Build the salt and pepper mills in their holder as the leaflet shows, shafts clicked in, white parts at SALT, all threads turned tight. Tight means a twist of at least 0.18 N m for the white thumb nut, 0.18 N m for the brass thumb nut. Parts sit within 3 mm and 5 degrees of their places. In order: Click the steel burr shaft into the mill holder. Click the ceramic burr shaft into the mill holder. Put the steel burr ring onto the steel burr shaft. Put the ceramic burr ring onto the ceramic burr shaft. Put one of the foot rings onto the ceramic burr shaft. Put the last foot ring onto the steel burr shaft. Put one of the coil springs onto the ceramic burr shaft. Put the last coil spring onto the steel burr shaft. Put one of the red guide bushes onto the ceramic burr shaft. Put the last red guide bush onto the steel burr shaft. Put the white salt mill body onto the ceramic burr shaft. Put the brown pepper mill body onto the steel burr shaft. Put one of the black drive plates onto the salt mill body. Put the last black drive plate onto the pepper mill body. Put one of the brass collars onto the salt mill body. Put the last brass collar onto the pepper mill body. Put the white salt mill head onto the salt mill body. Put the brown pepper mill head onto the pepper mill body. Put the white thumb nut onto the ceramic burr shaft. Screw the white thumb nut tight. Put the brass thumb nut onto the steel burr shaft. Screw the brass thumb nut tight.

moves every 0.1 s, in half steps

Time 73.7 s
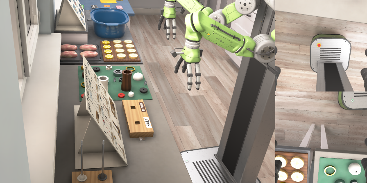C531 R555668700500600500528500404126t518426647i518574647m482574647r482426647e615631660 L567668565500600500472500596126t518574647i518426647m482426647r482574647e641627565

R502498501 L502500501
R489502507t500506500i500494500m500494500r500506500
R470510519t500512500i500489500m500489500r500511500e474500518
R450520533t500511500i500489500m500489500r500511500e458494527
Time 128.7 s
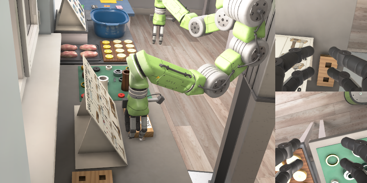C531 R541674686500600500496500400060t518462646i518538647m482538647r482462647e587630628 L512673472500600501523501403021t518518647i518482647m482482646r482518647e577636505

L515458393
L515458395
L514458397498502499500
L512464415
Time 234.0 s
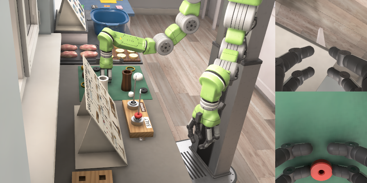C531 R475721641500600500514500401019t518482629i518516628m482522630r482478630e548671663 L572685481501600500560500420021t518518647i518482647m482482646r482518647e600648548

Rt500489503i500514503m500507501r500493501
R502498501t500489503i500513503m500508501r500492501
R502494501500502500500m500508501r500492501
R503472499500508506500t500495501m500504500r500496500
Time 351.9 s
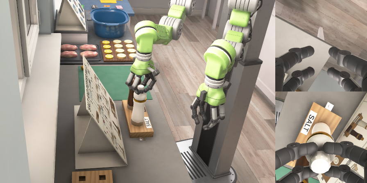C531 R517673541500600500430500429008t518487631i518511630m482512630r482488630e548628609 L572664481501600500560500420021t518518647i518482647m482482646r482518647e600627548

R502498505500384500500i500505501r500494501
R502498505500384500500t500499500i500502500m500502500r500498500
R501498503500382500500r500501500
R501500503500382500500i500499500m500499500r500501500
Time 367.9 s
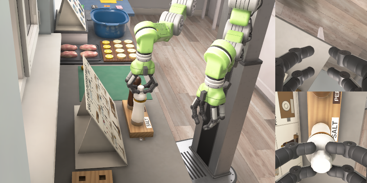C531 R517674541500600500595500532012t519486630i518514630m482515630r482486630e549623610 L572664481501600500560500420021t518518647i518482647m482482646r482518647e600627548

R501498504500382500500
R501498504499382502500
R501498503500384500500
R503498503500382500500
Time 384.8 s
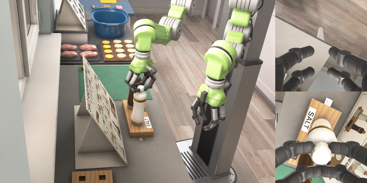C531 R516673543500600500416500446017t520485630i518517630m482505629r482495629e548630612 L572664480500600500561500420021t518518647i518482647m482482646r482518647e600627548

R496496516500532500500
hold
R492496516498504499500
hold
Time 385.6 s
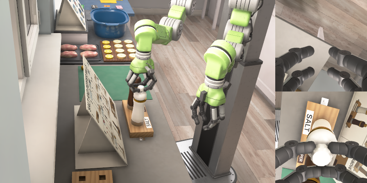C531 R517673543500600500410500457015t520486630i518517630m482505629r482495629e548629612 L572664481501600500560500420021t518518647i518482647m482482646r482518647e600627548

R498496510
R502496505500500500500
hold
Rm500477481
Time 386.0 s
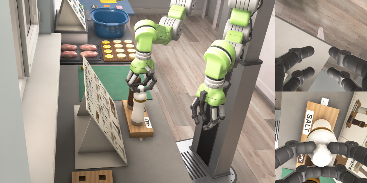C531 R517673543500600501410500457014t520487629i518516630m482505629r482495629e548629611 L572664481500600500560500420021t518518647i518482647m482482646r482518647e600627548

Rt498515490r500523481
R502498505m500478481
Rr500522481
Rt500516489i500474482r500523480
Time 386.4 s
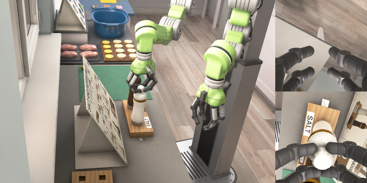C531 R518673542500600501410501457007t518489629i518513629m482505629r482495629e549629611 L572664481500600500561500420021t518518647i518482647m482482646r482518647e600627548

Rt501515490m500477480
Ri500480486
Rt500510493i500483488m500479481r500522480
R495492513r500521480
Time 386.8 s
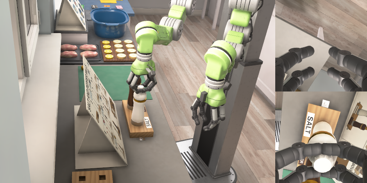C531 R518674541500600501410501457000t519496627i518506627m482505629r482495629e549629610 L572664480500600500561500420021t518518647i518482647m482482646r482518647e600627548

R491492518t500505495i500487490m500485484r500516484
R487490525t500493500i500501498m500502495r500499495
R483490528497502501500t500481503i500516503m500521501r500479501
Rt500478504i500522504m500527504r500473504
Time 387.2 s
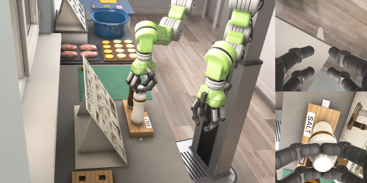C531 R518673542501600501410501457004t518489627i518509628m482508626r482492626e549629611 L572664480500600501561500420021t518518647i518482647m482482646r482518647e600627548

R480478533496496501500t500482504i500522503m500525505r500477505
R470458542497488501500t500493501i500519501m500512502r500489502
R457456561498474499500m500502500r500499500
R453480577498452499500t500501500i500500499m500497500
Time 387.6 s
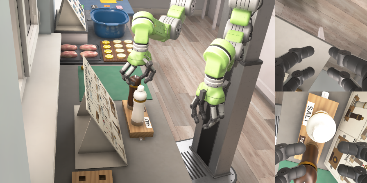C531 R512667550500600499414499449043t518473631i518531631m482531630r482470631e546630615 L571663482501600500560500420021t518518647i518482647m482482646r482518647e600627548

R449496588500438500500t500501500i500495500r500503500
R448500592502434501500t500501500m500497500
R446504595504434499500t500501500i500496500r500502500
R444510601503434499500m500498500
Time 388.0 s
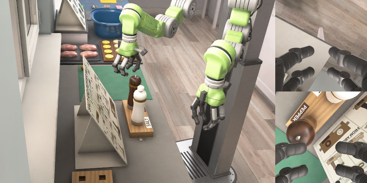C531 R502667566500600499441499419037t518474631i518527631m482528630r482473631e544632627 L572664481501600501561500420021t518518647i518482647m482482646r482518647e600627548

R442516602503434499500r500501500
R440522600502434501500r500501500
R442526596502436501500r500501500
R446530591502438501500m500499500r500501500
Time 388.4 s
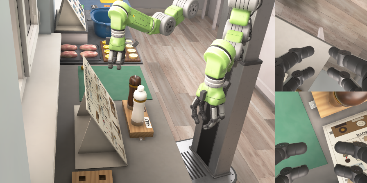C531 R489671589500600499490499400036t518474631i518526631m482526630r482474631e542634639 L572664481501600500560500420021t518518647i518482647m482482646r482518647e600627548

R448536590502438501500t500501500i500499500r500501500
R448540590502438501500
R448542592500440500500
R448542592500440500500
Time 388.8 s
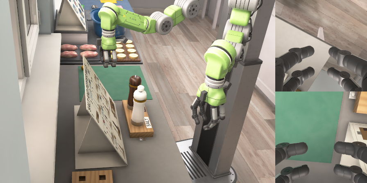C531 R479678605500600500530500405034t518475631i518525630m482526630r482474631e540637648 L572664481500600500561500420021t518518647i518482647m482482646r482518647e600627548

R448542590502442501500
R446540589501440503500
R446540589499440502500
R448542590499440502500
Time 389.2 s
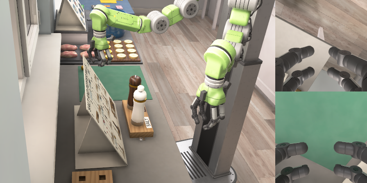C531 R466689626501600500572499430034t518475631i518525630m482525630r482475631e536638655 L572664481500600500560500420021t518518647i518482647m482482646r482518647e600627548

R449542588501440503500
R449540588501440503500
R448542590499440502500
R446540589499442502500
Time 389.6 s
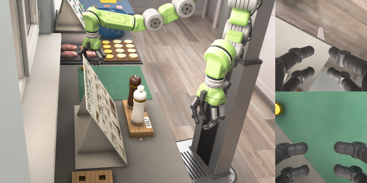C531 R455698645501600500595499468034t518475631i518525630m482525630r482475631e530638662 L572664481500600500560500420021t518518647i518482647m482482646r482518647e600627548

R447540587501442503500
R447540587501440503500
R456534575501448503500
R466524558501460503500
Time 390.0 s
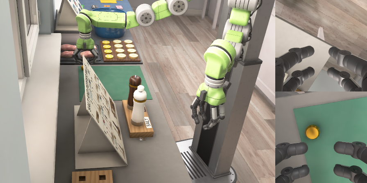C531 R445707663501600500600499508034t518475631i518525630m482525630r482475631e520634668 L572664481500600500560500420021t518518647i518482647m482482646r482518647e600627548

R481514536501476503500
R492504516
R501498503499498502500
hold
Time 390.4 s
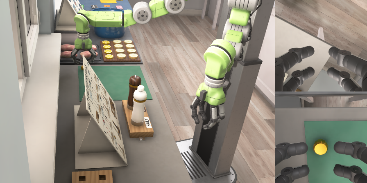C531 R442709667500600500598500519034t518475631i518525630m482525630r482475631e518633670 L572664481501600500560500420021t518518647i518482647m482482646r482518647e600627548

R502498501
hold
R499516502t500504500i500495500m500495500r500505500
R499542502
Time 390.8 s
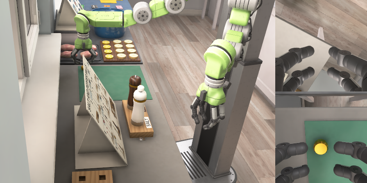C531 R442710667500600500598500519032t518476631i518524630m482525630r482475631e517633670 L572664481501600500560500420021t518518647i518482647m482482646r482518647e600627548

R499552502i500495500r500505500
R501546503t500503500m500497500r500503500
R502528501t500499499i500498499m500498499r500502499
Rt500504497i500491496m500491496r500509496
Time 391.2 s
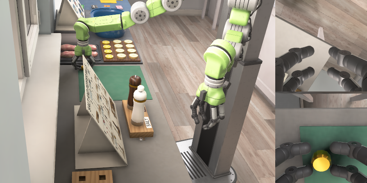C531 R441719668501600500598499519024t518480631i518520630m482520630r482480631e515633670 L572664481501600500560500420021t518518647i518482647m482482646r482518647e600627548

R502500501t500499500i500499500m500499500r500501500
Rt500504499i500494498m500494498r500506498
Rt500499501i500502502m500502502r500498502
Rt500504501i500497502m500497502r500503502
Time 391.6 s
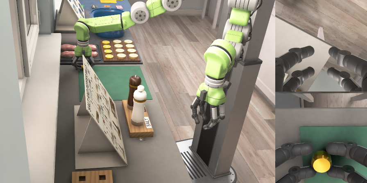C531 R441720667500600500598500519017t518482629i518514629m482515628r482485629e515633670 L572664481500600500561500420021t518518647i518482647m482482646r482518647e600627548

Rt500504501i500497502m500498502r500503502
Rt500505501m500496501
Rt500505500i500495500m500495500r500505500
Rt500504500i500495500m500495500r500505500
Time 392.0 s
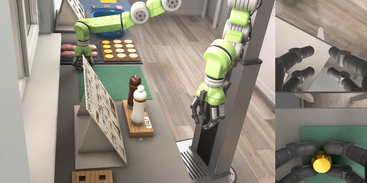C531 R441720667500600500598500519008t518487631i518511631m482512631r482489631e515633670 L572664481501600500560500420021t518518647i518482647m482482646r482518647e600627548

Rt500504500i500495500m500499500r500505500
Rt500504500i500495500m500501500r500505500
Rt500504500i500496500r500505500
Rt500504500
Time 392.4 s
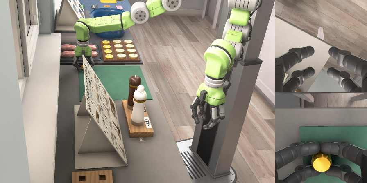C531 R441720667500600500598500519000t518492631i518507631m482512631r482493632e515633670 L572664481501600500560500420021t518518647i518482647m482482646r482518647e600627548

Rt500504500
Rt500502498i500495497m500495498r500504497
Rt500505496i500490494m500490495r500509494
Rt500507494i500485491m500486492r500513491
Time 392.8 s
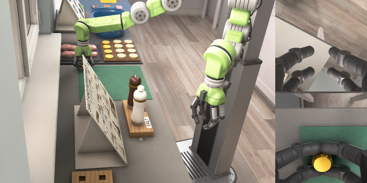C531 R441720667500600500598500519000t518493630i518506631m482509630r482495630e515633670 L572664481501600500560500420021t518518647i518482647m482482646r482518647e600627548

hold
R506480496500496500500m500490495
R510456491500492500500
R524440470500476500500
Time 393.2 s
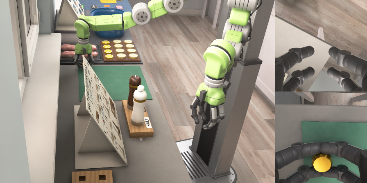C531 R442716667500600500598500522000t518494630i518504631m482507629r482497629e517634669 L572664481501600500560500420021t518518647i518482647m482482646r482518647e600627548

R543440445500454500500t500507496r500511493
R558446429500440500500
R560452422500434500500
R562456418501430498500m500490494
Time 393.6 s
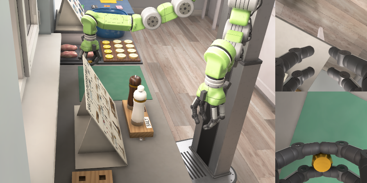C531 R454703651499600500578501562000t518494630i518504631m482507629r482497630e529637664 L572664481501600500561500420021t518518647i518482647m482482646r482518647e600627548

R562458418501430498500
R561458420499430497500
R561458420499430497500
R563458421499430497500
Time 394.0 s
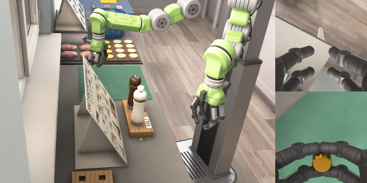C531 R466695634499600500538500592000t518494630i518504631m482507629r482497630e539637659 L572664481501600500560500420021t518518647i518482647m482482646r482518647e600627548

R563458421501430498500
R561458420501430498500
R562458418499430497500
R561458420499430497500
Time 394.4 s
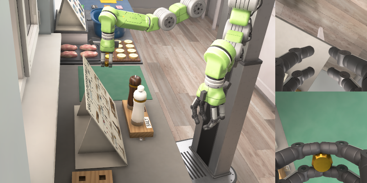C531 R479686617499600500488500599000t518494630i518504631m482507629r482497630e545634655 L572664481501600500560500420021t518518647i518482647m482482646r482518647e600627548

R561456420501430498500
R563456421501430498500
R563458421499432497500
R562458423499432497500
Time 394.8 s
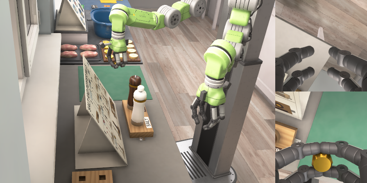C531 R490678602499600500447499585000t518494630i518504631m482507629r482497630e549628649 L572664481501600500560500420021t518518647i518482647m482482646r482518647e600627548

R560456422498432499500
R560456422498432499500
R560458422499432497500
R560460422501432498500
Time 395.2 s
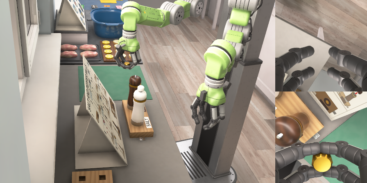C531 R502669584500600500413500549000t518494630i518504631m482507629r482497630e551622642 L572664481501600500560500420021t518518647i518482647m482482646r482518647e600627548

R560466424500432500500
R550486439498444499500
R533516463498466499500
R516526485498484499500
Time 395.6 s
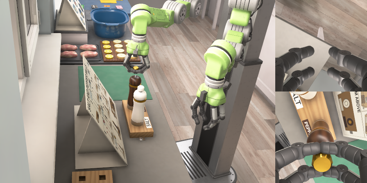C531 R512668570500600501401500510000t518494630i518504631m482507629r482497630e553618635 L572664481500600500560500420021t518518647i518482647m482482646r482518647e600627548

hold
hold
hold
R501500503
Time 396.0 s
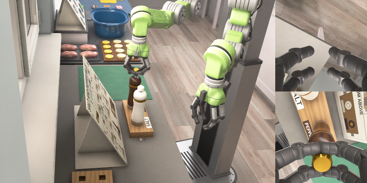C531 R512669570500600500400500509000t518494630i518504631m482507629r482497630e553619635 L572664481501600500560500420021t518518647i518482647m482482646r482518647e600627548

R501506503
R501510503
R501514504
R501514504500508500500
